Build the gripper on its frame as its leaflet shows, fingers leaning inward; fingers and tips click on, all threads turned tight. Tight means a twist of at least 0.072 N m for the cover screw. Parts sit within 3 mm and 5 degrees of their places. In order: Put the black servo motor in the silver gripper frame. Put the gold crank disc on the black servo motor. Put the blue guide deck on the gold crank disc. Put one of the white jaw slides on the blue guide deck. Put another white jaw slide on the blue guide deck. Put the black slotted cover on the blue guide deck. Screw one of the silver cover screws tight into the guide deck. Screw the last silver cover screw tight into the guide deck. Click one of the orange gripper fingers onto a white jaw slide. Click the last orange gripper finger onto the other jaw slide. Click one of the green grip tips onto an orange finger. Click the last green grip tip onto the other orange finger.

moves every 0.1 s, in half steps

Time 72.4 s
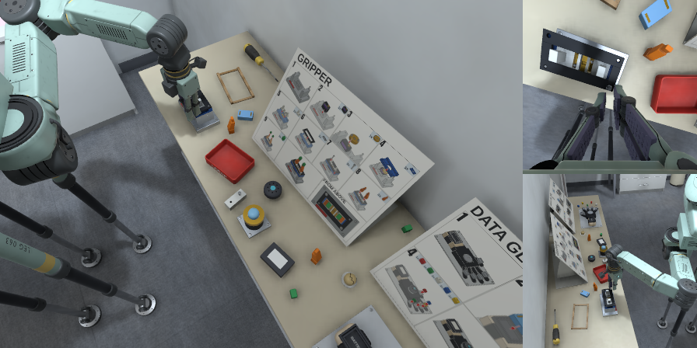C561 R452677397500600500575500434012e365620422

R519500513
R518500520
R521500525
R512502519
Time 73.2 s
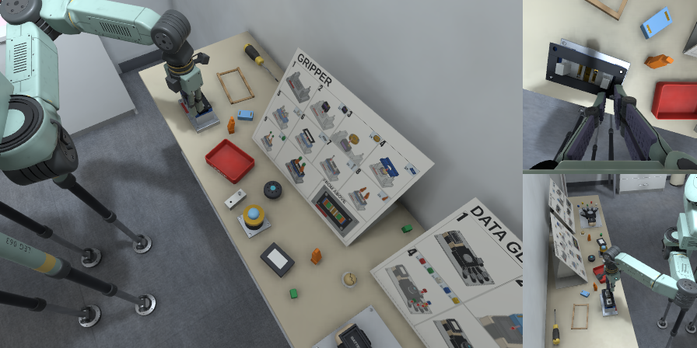C561 R453676400501600500575499434013e365620422

R479500477
R490502481
R504502489
R515500501
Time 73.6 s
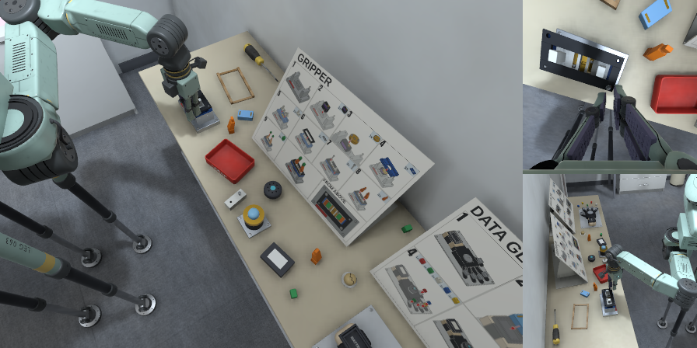C561 R452677397500600500575500434012e365620422

R519500513
R518500520
R521500523
R511502517
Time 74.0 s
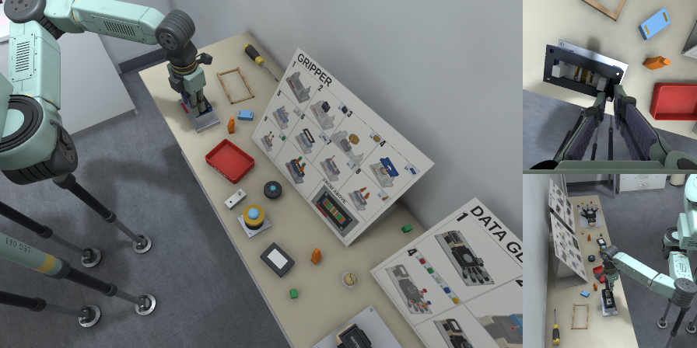C561 R455676401499600500575500434012e368620423

R496500511
R485500501
R481500489
R477502481
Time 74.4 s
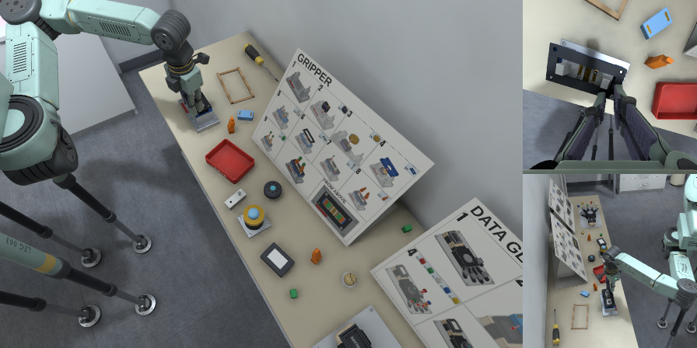C561 R453677400501600500575499434013e365620422

R479500475
R490500481
R504500489
R515500501
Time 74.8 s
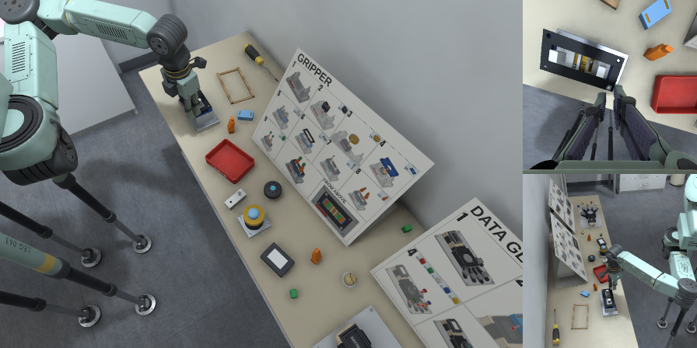C561 R452677397500600500575500434012e365620422

R519500511
R518500520
R521500525
R510502519
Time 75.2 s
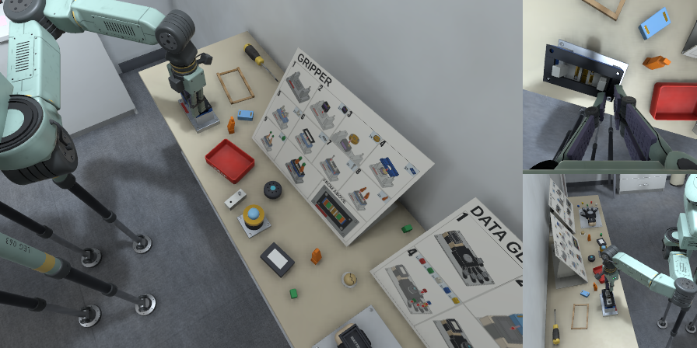C561 R455677401499600500575500434012e368620423

R496500511
R485500499
R481500487
R477500481
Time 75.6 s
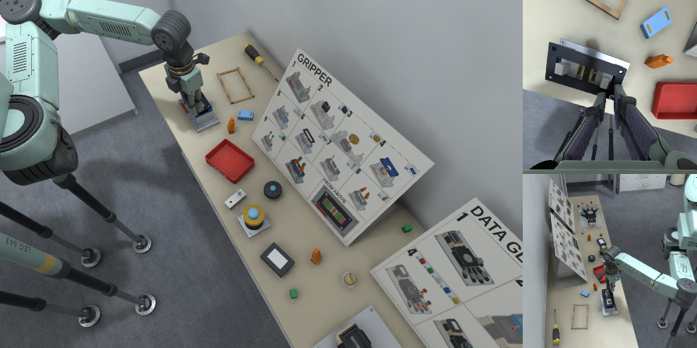C561 R453677400501600500575499434013e365620422

R479500477
R489500483
R504500489
R515500499
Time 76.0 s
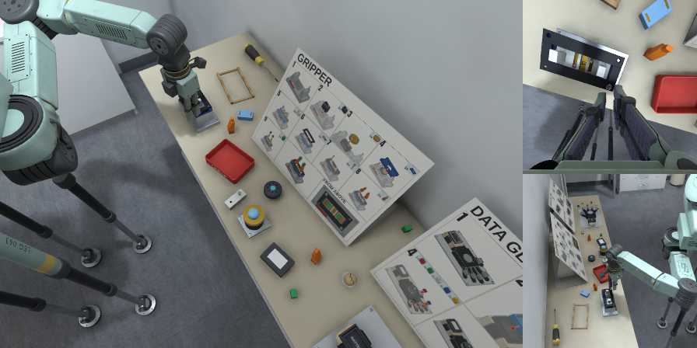C561 R452677397500600500575500434012e365620422

R517500511
R508500514
R501500513
hold
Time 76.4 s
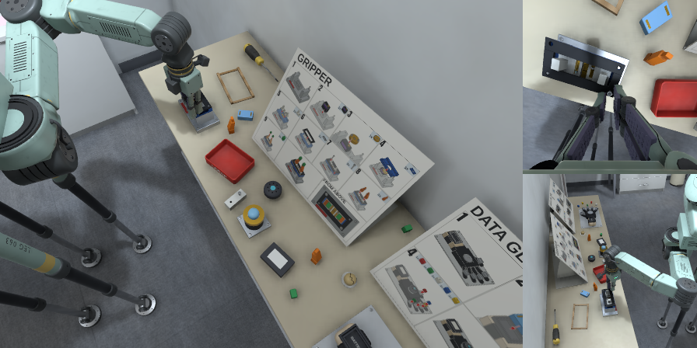C561 R453677399500600500575500434012e366619422

hold
hold
hold
R497500503e497510501
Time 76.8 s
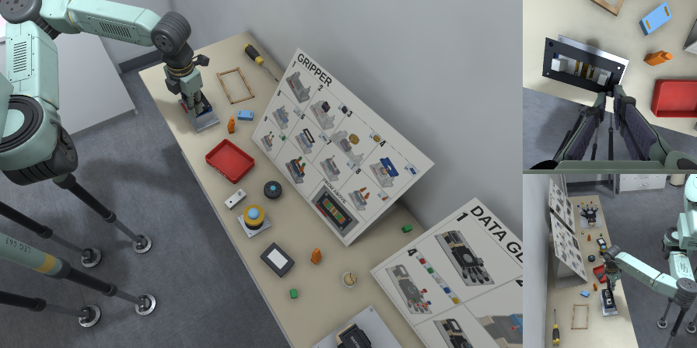C561 R453677399500600500575500434012e366620422

R492500505e492508499
R489500496
R486500486
R491500484
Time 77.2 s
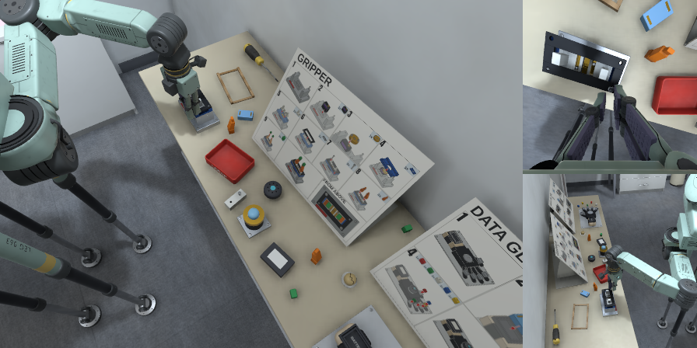C561 R451677398501600500575499434012e364621422

R504500489
R515500501
R519500513
R518500520
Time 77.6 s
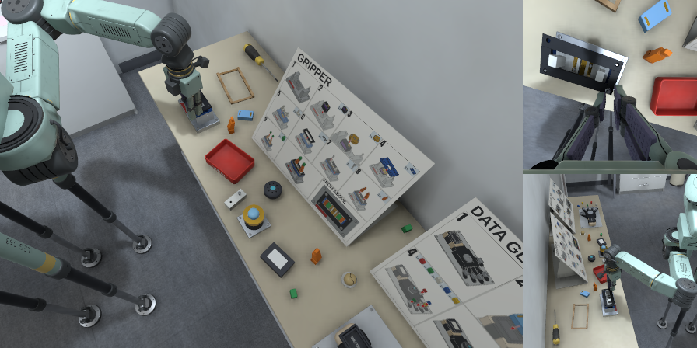C561 R453677399499600500575500434013e367620423

R521500523
R510500519
R496500511
R485500499
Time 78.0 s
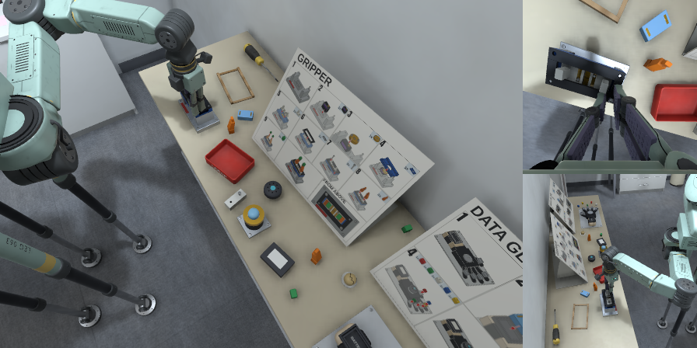C561 R455677402500600500575500434013e367620423

R481500487
R479500482
R479500477
R489500483
